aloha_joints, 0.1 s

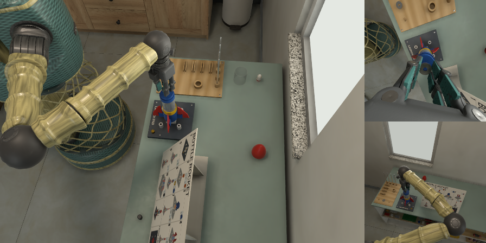R joints 159 70 31 122 -70 -88 1, 561 -425 264, 1 -1 -100, 63 -78 1, 25. Torso joints 595. Base. Camera 577 -1101 1236, 2 47 -88, 99 -16 -6
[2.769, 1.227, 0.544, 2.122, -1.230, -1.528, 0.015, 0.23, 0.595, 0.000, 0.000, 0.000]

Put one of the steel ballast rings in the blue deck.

[2.761, 1.229, 0.552, 2.123, -1.232, -1.530, 0.017, 0.20, 0.595, 0.000, 0.000, 0.000]
